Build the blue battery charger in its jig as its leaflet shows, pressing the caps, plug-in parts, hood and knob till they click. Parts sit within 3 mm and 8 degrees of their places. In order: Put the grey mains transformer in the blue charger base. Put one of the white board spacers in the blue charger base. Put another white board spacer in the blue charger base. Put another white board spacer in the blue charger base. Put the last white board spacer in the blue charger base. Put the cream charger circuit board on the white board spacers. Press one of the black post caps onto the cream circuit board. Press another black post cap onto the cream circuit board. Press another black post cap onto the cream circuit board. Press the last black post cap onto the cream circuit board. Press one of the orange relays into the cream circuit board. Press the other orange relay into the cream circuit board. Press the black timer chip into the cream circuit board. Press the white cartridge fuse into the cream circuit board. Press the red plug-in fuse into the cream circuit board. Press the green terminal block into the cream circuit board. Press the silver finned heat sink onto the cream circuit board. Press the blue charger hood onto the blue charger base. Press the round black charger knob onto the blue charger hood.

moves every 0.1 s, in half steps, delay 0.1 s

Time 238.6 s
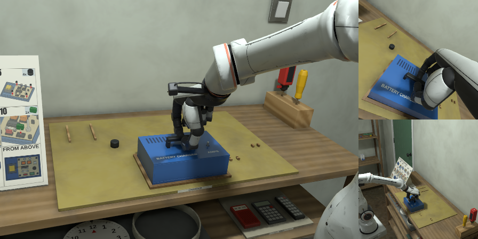C524 R518605447498600507469493595000t525550652i528578655m509564589r486561579l469559572e570509322

R501512498499500497500t500507498i500493497
R503500499500500500500t500500501i500499500
R502498501t500499500i500501500
Rt500499499
R500496500t500498499i500501499
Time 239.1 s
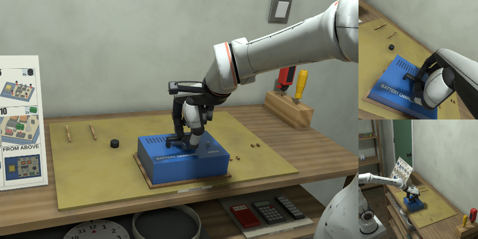C524 R518604447497600507469493595003t525548653i527580656m509564589r486561579l469559572e570509322

R500490500t500498500i500502500
R500478500t500491501i499512500m500498506r500497504l501498504
R497468501t499492501i498512500m500497510r500496505l500498504
R477466510t499496501i498508500m500498511r500497509l501497508
